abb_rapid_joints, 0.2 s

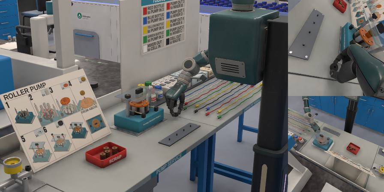R joints 69 65 -108 95 120 -32 -73, 439 -234 32, -1 -1 -100, 27 96 -1, 10, tips 15 29 124, 16 64 125, 7 44 65, -10 41 58, -21 40 53. Torso joints 787. Base. Camera -528 1342 768, 55 -76 -33, -81 -59 0
MoveAbsJ [68.9,65.2,-108.5,94.6,120.2,-32.1,-72.5], vmax, fine, tool0;
g_MoveTo 9.8;
Set_thumb [15.2,29.0,123.8];
Set_index [16.0,63.9,125.0];
Set_middle [6.8,43.8,64.9];
Set_ring [-9.5,41.2,57.9];
Set_little [-21.2,40.4,52.7];
Set_torso [787.0];
Set_base [0.0,0.0,0.0];

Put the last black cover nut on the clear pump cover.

MoveAbsJ [74.6,68.8,-108.2,100.1,116.6,-36.4,-66.2], vmax, fine, tool0;
g_MoveTo 0.0;
Set_thumb [16.4,42.1,120.5];
Set_index [17.6,51.1,121.2];
Set_middle [6.7,43.8,63.2];
Set_ring [-9.6,41.4,57.2];
Set_little [-21.0,40.7,51.6];
